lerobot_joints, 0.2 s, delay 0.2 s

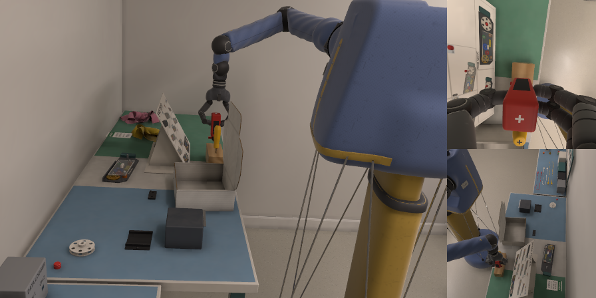R joints 114 69 -129 125 -71 -2 -51, 564 -447 177, 0 1 -100, -97 -23 0, 36, tips 0 -31 158, 15 28 160, -15 28 160. Torso joints 856. Camera 326 1336 666, 10 -94 -32, -99 -13 8
{"j1.pos": 113.8, "j2.pos": 68.6, "j3.pos": -128.7, "j4.pos": 124.7, "j5.pos": -71.5, "j6.pos": -2.4, "j7.pos": -50.7, "grip.pos": 24, "thumb_x.pos": 0.0, "thumb_y.pos": -30.5, "thumb_z.pos": 158.3, "index_x.pos": 15.2, "index_y.pos": 28.1, "index_z.pos": 159.8, "middle_x.pos": -15.2, "middle_y.pos": 27.9, "middle_z.pos": 159.8, "t1.pos": 856.3}

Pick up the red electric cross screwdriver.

{"j1.pos": 117.5, "j2.pos": 69.5, "j3.pos": -125.8, "j4.pos": 126.1, "j5.pos": -76.5, "j6.pos": 1.7, "j7.pos": -49.7, "grip.pos": 14, "thumb_x.pos": 0.0, "thumb_y.pos": -15.8, "thumb_z.pos": 152.2, "index_x.pos": 15.2, "index_y.pos": 15.1, "index_z.pos": 154.2, "middle_x.pos": -15.2, "middle_y.pos": 14.9, "middle_z.pos": 154.2, "t1.pos": 856.5}
